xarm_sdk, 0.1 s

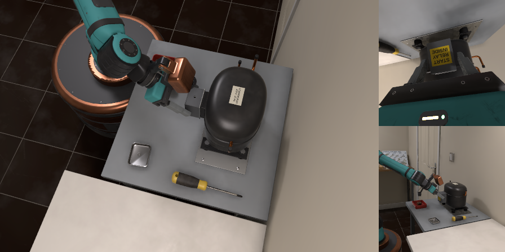R 632 -135 114, 70 29 -65, -38 92 0, 72. Camera 876 -419 864, -24 27 -93, 79 61 -3
arm.set_servo_cartesian([632.4, -135.0, 113.6, 179.8, 49.5, -157.5])
arm.set_gripper_position(559)

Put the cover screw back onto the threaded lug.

arm.set_servo_cartesian([593.2, -161.4, 144.6, 180.2, 48.2, -157.2])
